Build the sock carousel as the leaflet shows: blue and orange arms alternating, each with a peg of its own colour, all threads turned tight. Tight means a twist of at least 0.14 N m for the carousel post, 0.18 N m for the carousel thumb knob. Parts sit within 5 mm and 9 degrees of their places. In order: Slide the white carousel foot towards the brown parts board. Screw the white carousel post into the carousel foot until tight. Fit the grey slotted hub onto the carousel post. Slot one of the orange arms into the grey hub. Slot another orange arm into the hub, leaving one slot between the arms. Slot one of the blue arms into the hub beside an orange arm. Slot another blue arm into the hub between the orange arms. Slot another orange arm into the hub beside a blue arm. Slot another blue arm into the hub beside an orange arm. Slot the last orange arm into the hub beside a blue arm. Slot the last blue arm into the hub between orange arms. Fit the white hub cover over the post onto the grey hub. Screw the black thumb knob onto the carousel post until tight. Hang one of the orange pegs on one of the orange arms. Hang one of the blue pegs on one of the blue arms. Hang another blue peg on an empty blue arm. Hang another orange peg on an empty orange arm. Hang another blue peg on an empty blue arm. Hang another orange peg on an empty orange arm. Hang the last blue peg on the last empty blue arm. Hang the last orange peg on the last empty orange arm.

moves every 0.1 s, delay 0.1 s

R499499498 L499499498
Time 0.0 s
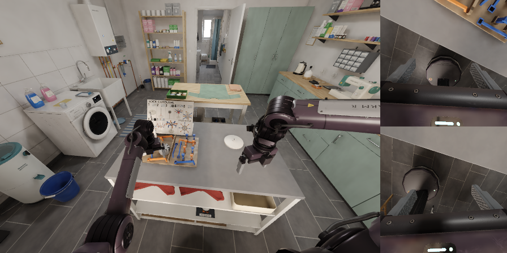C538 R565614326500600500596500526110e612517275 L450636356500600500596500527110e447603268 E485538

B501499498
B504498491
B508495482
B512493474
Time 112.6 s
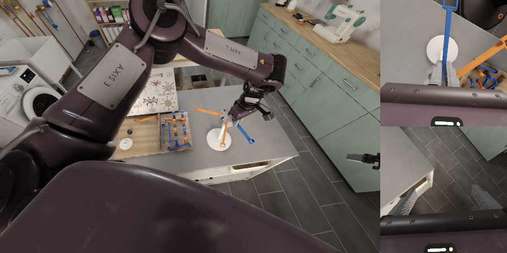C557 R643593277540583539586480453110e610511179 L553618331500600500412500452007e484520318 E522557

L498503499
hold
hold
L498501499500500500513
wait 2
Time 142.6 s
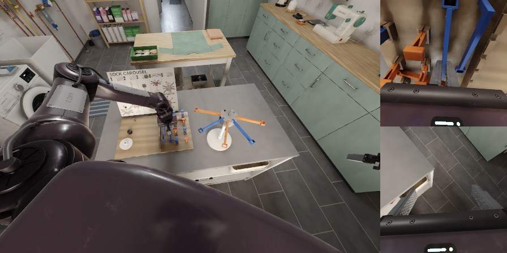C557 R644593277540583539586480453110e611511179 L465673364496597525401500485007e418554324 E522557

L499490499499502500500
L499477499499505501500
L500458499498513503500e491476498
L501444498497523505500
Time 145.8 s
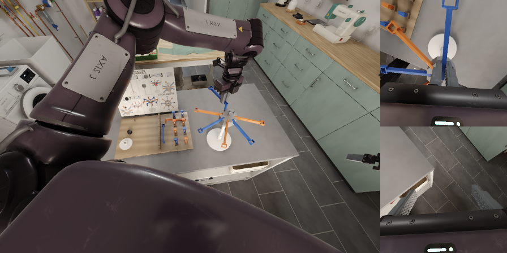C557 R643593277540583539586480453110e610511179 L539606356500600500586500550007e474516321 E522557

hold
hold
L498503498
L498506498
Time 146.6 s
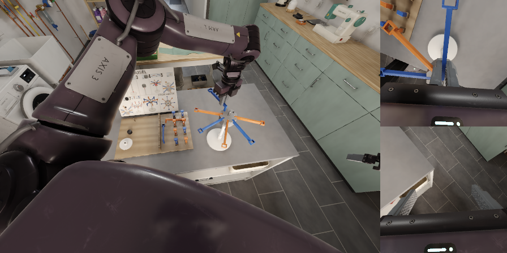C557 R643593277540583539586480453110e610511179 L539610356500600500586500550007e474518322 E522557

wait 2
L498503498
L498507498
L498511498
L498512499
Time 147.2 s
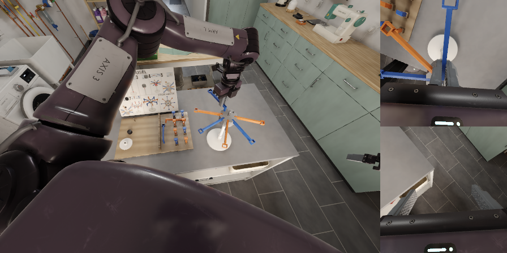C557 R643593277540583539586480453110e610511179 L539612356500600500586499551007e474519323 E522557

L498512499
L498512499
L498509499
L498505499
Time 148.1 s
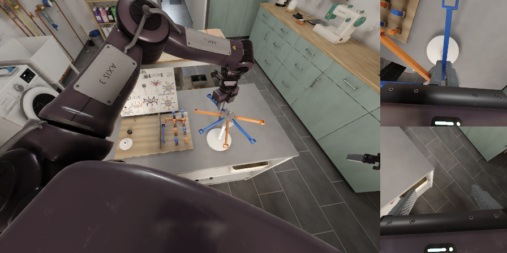C557 R643593277540583539586480453110e610511179 L539619356500600500586500550007e475523323 E522557

hold
hold
hold
hold
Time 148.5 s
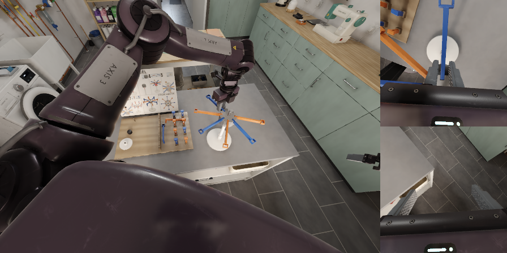C557 R643593277540583539586480453110e610511179 L539619356500600500586500550020e475523323 E522557

L498498499
L498490499
L496482500500498500504
L488480502500491500500
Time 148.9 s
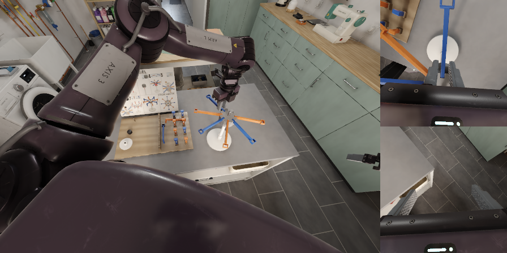C557 R643593277540583539586480453110e610511179 L539615356500600500586500551020e474521323 E522557

L478483505500481500500
L466490508500468500500
L457495511500457500500
L456499512500452500500
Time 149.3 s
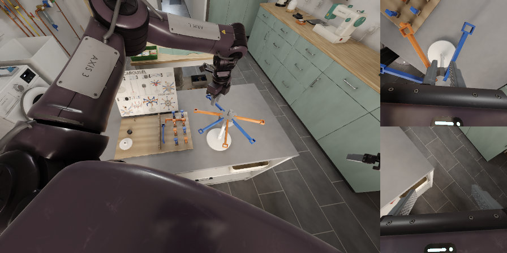C557 R643593277540583539586480453110e610511179 L528611359500600500561500579024e465519325 E522557

L460502511500451500500e470504505
L464504509500451500500e475503503
L466504508500451500500e476507503
L467507507500451500500e477508502
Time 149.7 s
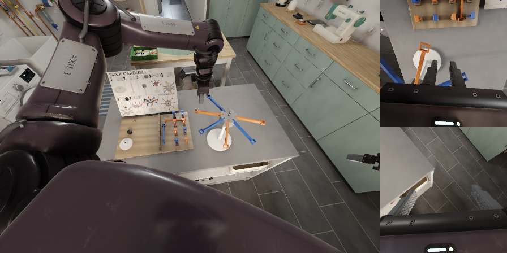C557 R643593277540583539586480453110e611511179 L512612364500600501490500600024e450521328 E522557

L468509508500452500500e480504500
L469510508500451500500e482506500
L471512508500451500500
L472514507500451500500
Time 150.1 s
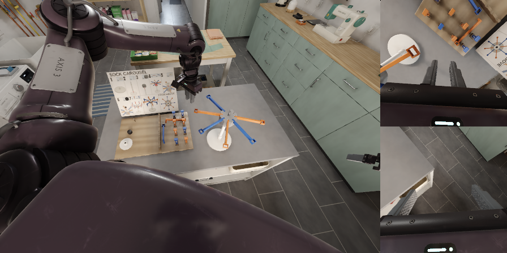C557 R643593277540583539586480453110e610511179 L498616368500600500425500566024e440524328 E522557

L473516507500451500500
L475519506500451500500
L476521505500451500500
L478522505500451500500
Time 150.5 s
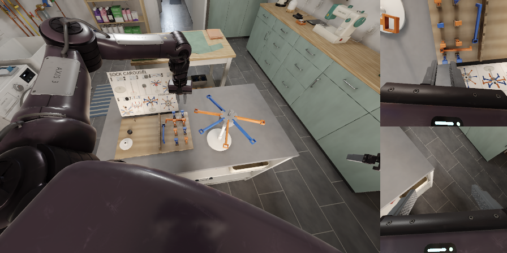C557 R644593277540583539586480453110e611511179 L487624371500600500400500496024e431532328 E522557

L479524505500451500500
L479527505501451500500e494518499
L480529505501452500500e495517499
L479532505500451500500e497520500
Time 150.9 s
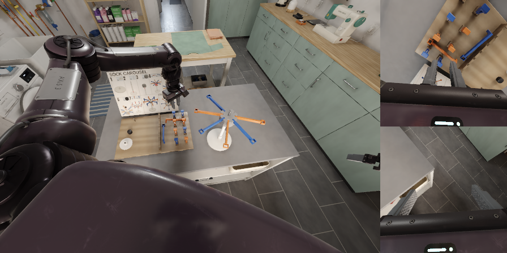C557 R644593277540583539586480453110e611511179 L478636374500600500430500429024e426540328 E522557

L480534505500452500500
L479536505500455500500
L480536505501460500500
L485527503501472500500
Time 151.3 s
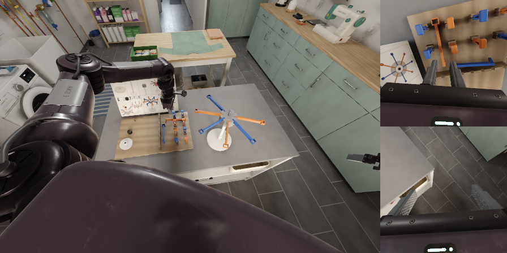C557 R644593277540583539586480453110e611511179 L468654377500600500500500400024e424552327 E522557

L490516501500485500500
L495507500500494500500
hold
hold
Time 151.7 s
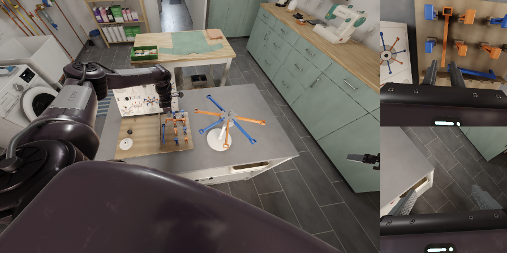C557 R644593277540583539586480453110e611511179 L466658377500600500515500401024e424555326 E522557

hold
hold
L498509499
L496520499
L497527499
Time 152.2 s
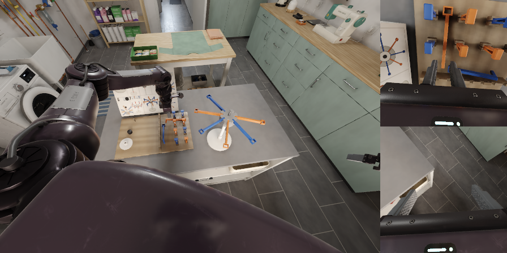C557 R644593277540583539586480453110e611511179 L465663377499600500514500401024e425557326 E522557

L499527499
L499521499
L499512499
L499504499
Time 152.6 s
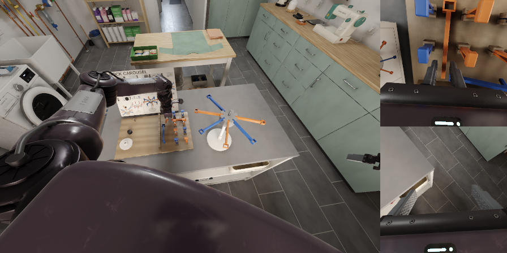C557 R644593277540583539586480453110e611511179 L465672377499600500514500401024e429562326 E522557

hold
L500499499500500500476
L500500499
hold
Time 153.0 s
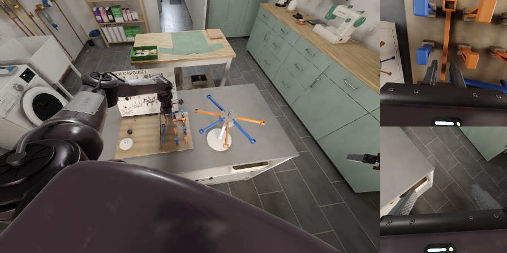C557 R644593277540583539586480453110e611511179 L465673378499600500514500401024e429563326 E522557

hold
hold
hold
hold
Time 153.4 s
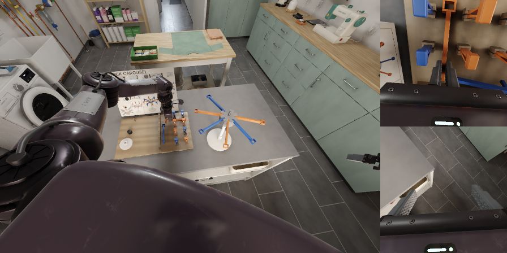C557 R644593277540583539586480453110e611511179 L465673377499600500514500401007e429563326 E522557

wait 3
L500489499501499500500
L503477498501498500500
L512461496501494499500e492480502
L522449493502490499500
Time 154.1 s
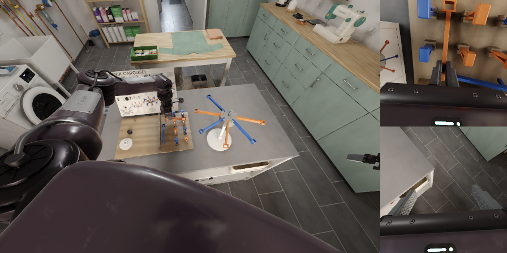C557 R644593277540583539586480453110e611511179 L466668377499600501516501401007e427560326 E522557

L527442492503486499500
L528441492502483499500
L529440493503482498500e506477505
L530441493503481498500e509467505
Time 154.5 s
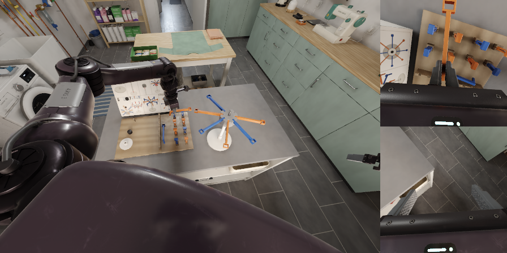C557 R644593277540583539586480453110e611511179 L477644375501600505536504407007e423551327 E522557

L531442492503479497500e514457504
L533443491504478497500e518455502
L536446490504478497500e525455500
L539451489503478497500e531454497
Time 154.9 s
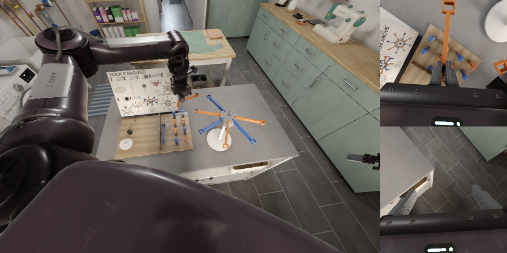C557 R644593277540583539586480453110e611511179 L494615371502599512566508425007e430528327 E522557

L542459489503480496500e536458495
R499499499 L545468489503481496500e538472496
L548480488503482496500e541487498
L553489487503484496500e547490496
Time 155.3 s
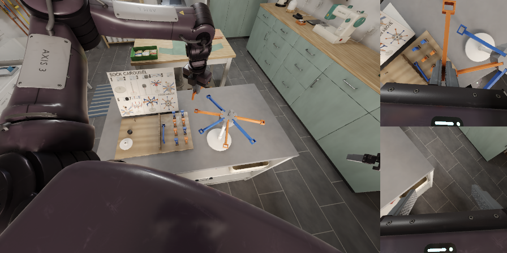C557 R644593277540583539586480453110e611511179 L510600367503598517584507446007e442516326 E522557

L556500486503484495500e552497496
L557509485503485495500e553508496
L550516486502488496500e549514495
L541518488502491497500
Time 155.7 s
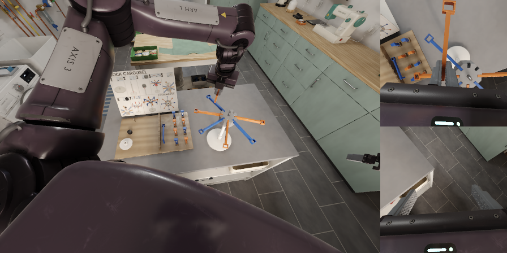C557 R643593277540583539586480453110e610511179 L535599361504597522595503469007e463515324 E522557

L527514492501494498500
L514509495501497498500
L504504498
hold
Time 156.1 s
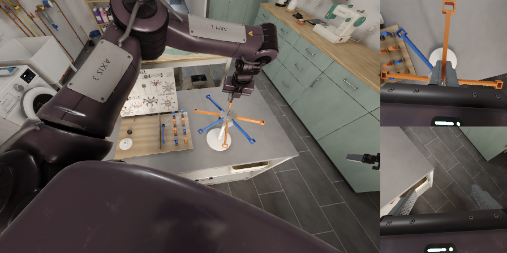C557 R643593277540583539586480453110e610511179 L549606357504597524598501479007e475520322 E522557

hold
hold
L499503499
L499506499500501500500
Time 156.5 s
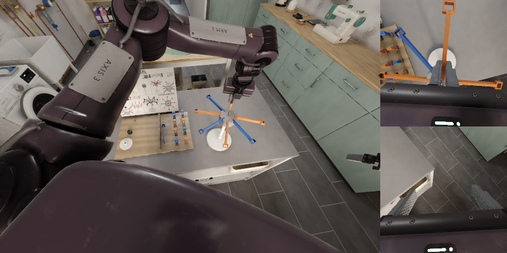C557 R643593277540583539586480453110e610511179 L550606357505597524598500478007e476520322 E522557

L499508499
L498508499
L497505499
hold
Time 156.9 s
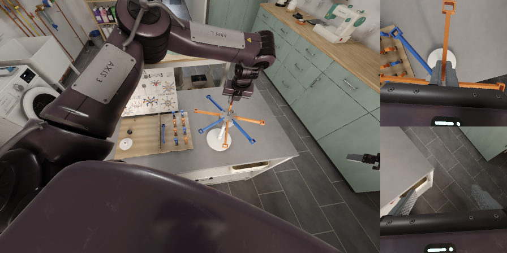C557 R643593277540583539586480453110e610511179 L550609357505597525597501478007e476522322 E522557

hold
hold
L499503498
L498508498
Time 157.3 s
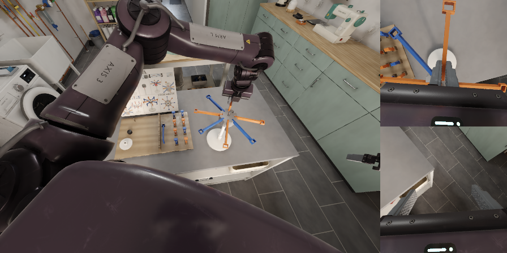C557 R643593277540583539586480453110e610511179 L549610357505597525597500478007e476522323 E522557

L498511498
L498512498
L498512498
L498512499
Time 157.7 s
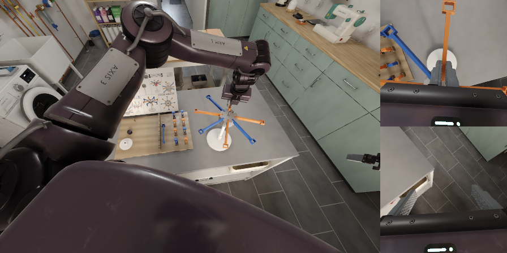C557 R643593277540583539586480453110e610511179 L550615357505597525597500478007e477525323 E522557

L498509499
L498506499
hold
hold
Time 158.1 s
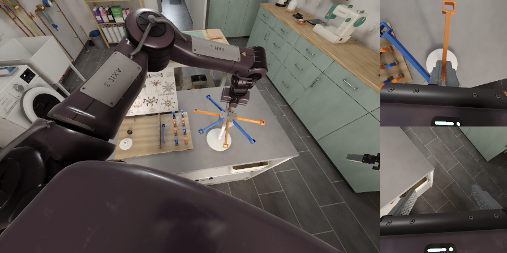C557 R643593277540583539586480453110e610511179 L550619357505597524597500478007e477528324 E522557

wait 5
L498498499500500500513
hold
L498499499
hold
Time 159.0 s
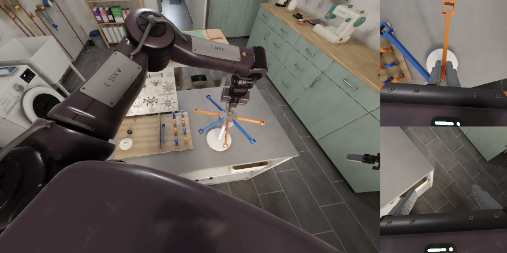C557 R643593277540583539586480453110e610511179 L549619357505597524597501478017e477528324 E522557

hold
hold
L496494500
L493485501499499499500
L481477505498498499495e484485502
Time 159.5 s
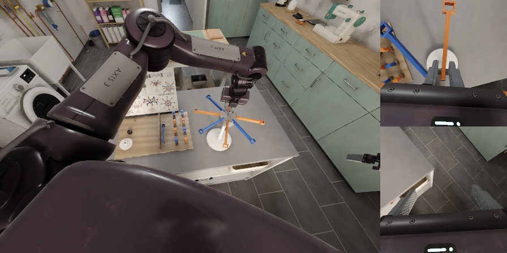C557 R643593277540583539586480453110e610511179 L549617358505597524597500478020e475526324 E522557

L461473510496498499500e466482506
L445476513494497498500e451487509
L435487512493495498500e445494508
L433500508492494498500e445501505
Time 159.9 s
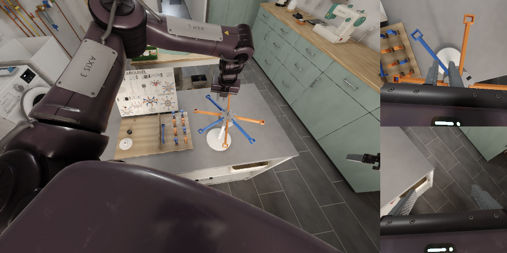C557 R643593277540583539586481453110e610511179 L534608362506598519598497481015e460520327 E522557

L435512502491494498500e448507502
L437521497490494499500
L440528492490494499500
L443535488490493499500
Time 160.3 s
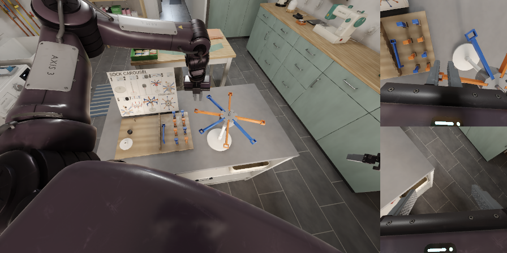C557 R644593277540583539586480453110e611511179 L503614363508600505599492492015e431525327 E522557

L446540485490493499500
L450543483490493499500
L453546481491493499500
L456548479491494499500
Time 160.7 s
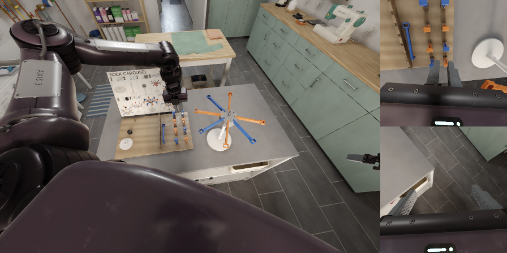C557 R644593277540583539586480453110e611511179 L483629358510599492599490503015e418533324 E522557

L459550478492494500500e480529492
L464547479493495500500e485529492
L469542480495496500500
L478533484497498500500
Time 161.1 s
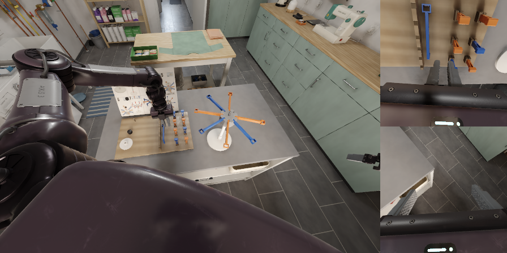C557 R644593277540583539586480453110e611511179 L465651349512597480599491513015e409545320 E522557

L486522490498499500500
L493511494
hold
hold
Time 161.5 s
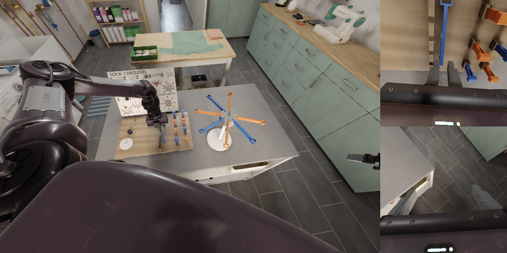C557 R644593277540583539586480453110e611511179 L458662344512597477598491516015e407550318 E522557

hold
hold
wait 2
L501500499
hold
